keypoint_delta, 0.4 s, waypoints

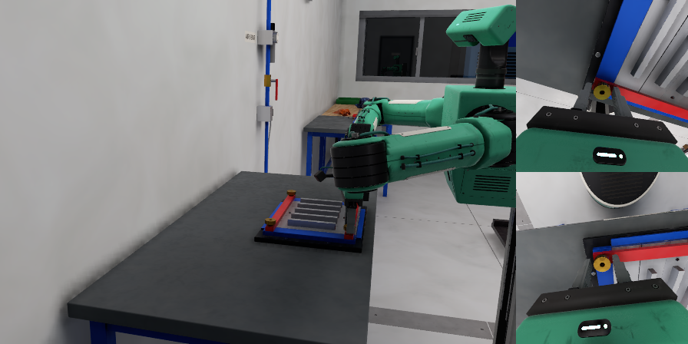R 341 443 1575, 0 100 0, -19 0 -98, 40. L 259 444 1261, -1 100 0, 8 0 100, 39. Base. Camera 1356, 0 23 97, 100 -1 0

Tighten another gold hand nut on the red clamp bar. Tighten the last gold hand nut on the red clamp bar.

R500501500447500485553500516 L501501500450499479549500520 B500500500
